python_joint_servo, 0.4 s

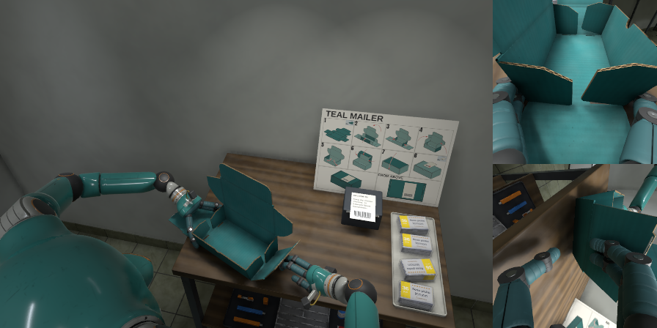R joints 50 72 -45 91 138 -56 -95, 480 -205 862, 5 86 -50, -13 51 85, 40, tips 0 -29 145, 12 28 147, -12 29 147. L joints 48 58 -45 92 129 -48 5, 479 105 821, 6 -91 -42, -100 -5 -4, 126, tips 0 85 140, 12 -78 145, -12 -75 146. Torso joints 444. Base. Camera -24 -545 1791, 55 52 -65, 66 -75 -6
right.servo_j([0.870, 1.265, -0.793, 1.595, 2.413, -0.981, -1.666])
right.gripper.move(0.040)
right.move_thumb(0.000, -0.029, 0.145)
right.move_index(0.012, 0.028, 0.147)
right.move_middle(-0.012, 0.029, 0.147)
left.servo_j([0.836, 1.010, -0.785, 1.600, 2.251, -0.843, 0.091])
left.gripper.move(0.126)
left.move_thumb(0.000, 0.085, 0.140)
left.move_index(0.012, -0.078, 0.145)
left.move_middle(-0.012, -0.075, 0.146)
torso.move(0.444)
base.move(0.000, 0.000, 0.000)

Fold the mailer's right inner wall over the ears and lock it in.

right.servo_j([0.912, 1.262, -0.817, 1.654, 2.416, -0.928, -1.608])
right.gripper.move(0.033)
right.move_thumb(0.000, -0.024, 0.144)
right.move_index(0.012, 0.024, 0.146)
right.move_middle(-0.012, 0.025, 0.146)
left.servo_j([0.832, 1.014, -0.786, 1.610, 2.247, -0.838, 0.094])
left.move_thumb(0.000, 0.078, 0.143)
left.move_index(0.012, -0.078, 0.144)
left.move_middle(-0.012, -0.080, 0.144)
